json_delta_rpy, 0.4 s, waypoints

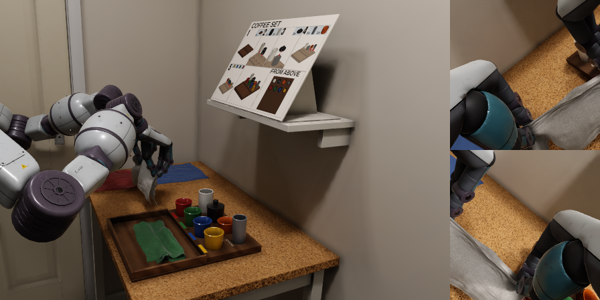R 690 -123 163, 0 0 -100, 100 4 0, 0, tips 20 49 153, 26 63 154, 6 61 153. L 708 35 165, 1 0 -100, -96 26 -1, 0, tips 21 -47 153, 30 -63 155, 6 -61 153. Base. Camera 190 -1264 570, 55 80 -26, 83 -56 4

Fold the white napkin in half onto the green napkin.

{"right": {"position": {"x": -41.3, "y": -47.9, "z": -0.6}, "rotation": {"roll": -0.2, "pitch": 0.5, "yaw": 0.0}, "thumb": {"thumb_x": 4.8, "thumb_y": 27.4, "thumb_z": -11.8}, "index": {"index_x": 3.2, "index_y": -17.9, "index_z": -8.0}, "middle": {"middle_x": 0.6, "middle_y": -7.2, "middle_z": -4.1}}, "left": {"position": {"x": -41.9, "y": -45.1, "z": 0.1}, "rotation": {"roll": 0.1, "pitch": 0.4, "yaw": -0.1}, "thumb": {"thumb_x": 3.4, "thumb_y": -28.9, "thumb_z": -12.2}, "index": {"index_x": -1.9, "index_y": 22.9, "index_z": -10.4}, "middle": {"middle_x": 0.6, "middle_y": 6.6, "middle_z": -3.5}}, "base": {"forward": 0.0, "left": 0.2, "turn_left": 0.0}}
